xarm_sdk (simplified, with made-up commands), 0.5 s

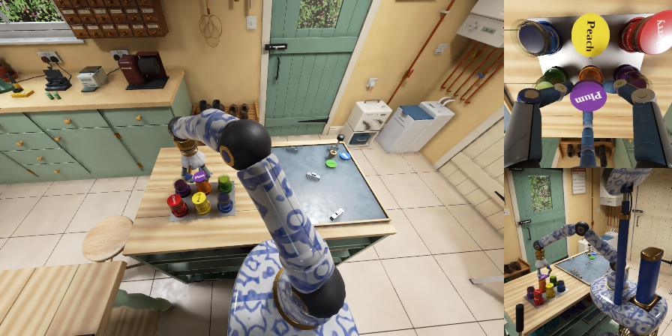R 492 332 142, 0 -1 -100, 50 86 -1, 50, tips 0 -33 146, 29 17 146, -29 16 146. Base. Head -4 50. Camera 17 145 742, 64 -5 -77, -8 -100 0
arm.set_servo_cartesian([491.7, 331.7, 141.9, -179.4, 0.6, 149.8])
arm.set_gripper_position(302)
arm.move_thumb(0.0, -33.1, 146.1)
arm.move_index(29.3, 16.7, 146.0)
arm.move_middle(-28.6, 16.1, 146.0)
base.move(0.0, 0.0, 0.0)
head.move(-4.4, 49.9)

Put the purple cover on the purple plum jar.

arm.set_servo_cartesian([504.7, 433.0, 132.9, -180.0, 0.6, 157.4])
arm.set_gripper_position(212)
arm.move_thumb(0.0, -23.7, 143.5)
arm.move_index(16.4, 9.9, 142.0)
arm.move_middle(-16.4, 9.6, 141.6)
